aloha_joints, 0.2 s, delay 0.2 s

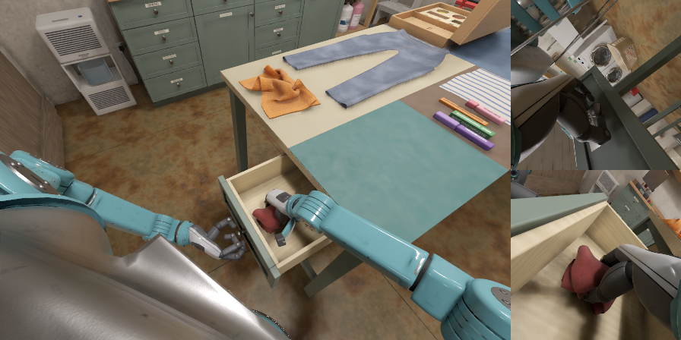R joints 64 -2 -97 70 41 -39 24, 426 158 671, 0 1 -100, 43 90 1, 39, tips 15 18 126, 21 72 128, 4 73 127. L joints 13 59 -74 88 22 52 -82, 321 205 683, 90 -43 -9, 43 90 0, 25, tips 17 -19 106, 16 -75 107, 6 -44 74. Torso joints 240. Base. Camera 156 42 1285, 49 34 -80, 58 -82 0
[0.235, 1.032, -1.291, 1.534, 0.378, 0.914, -1.432, 0.26, 0.017, -0.019, 0.106, 0.016, -0.075, 0.107, 0.006, -0.044, 0.074, 1.120, -0.044, -1.697, 1.227, 0.724, -0.678, 0.416, 0.41, 0.015, 0.018, 0.126, 0.021, 0.072, 0.128, 0.004, 0.073, 0.127, 0.240, 0.000, 0.000, 0.000]

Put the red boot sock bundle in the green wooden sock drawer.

[0.235, 1.033, -1.291, 1.535, 0.378, 0.914, -1.432, 0.26, 0.016, -0.019, 0.106, 0.016, -0.075, 0.107, 0.006, -0.044, 0.074, 1.118, -0.043, -1.699, 1.224, 0.723, -0.679, 0.416, 1.00, 0.016, -0.013, 0.123, 0.021, 0.109, 0.123, 0.004, 0.117, 0.123, 0.240, 0.000, 0.000, 0.000]
